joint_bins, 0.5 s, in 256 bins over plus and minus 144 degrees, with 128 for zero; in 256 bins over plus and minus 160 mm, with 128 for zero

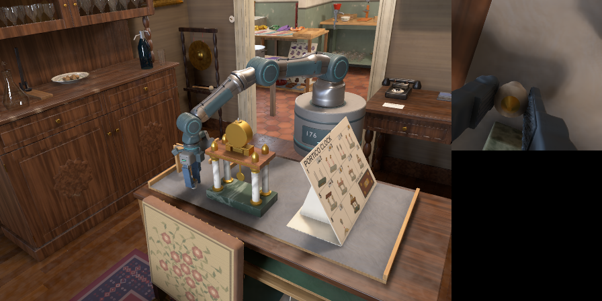R joints 21 76 40 0 64 -118, 738 -278 59, 0 0 -100, -99 -12 0, 32. Torso joints 299. Base. Camera 1615 543 796, -71 -54 -45, -58 82 -6

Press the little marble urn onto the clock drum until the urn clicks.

127 117 133 129 134 130 65 128 128 128 128
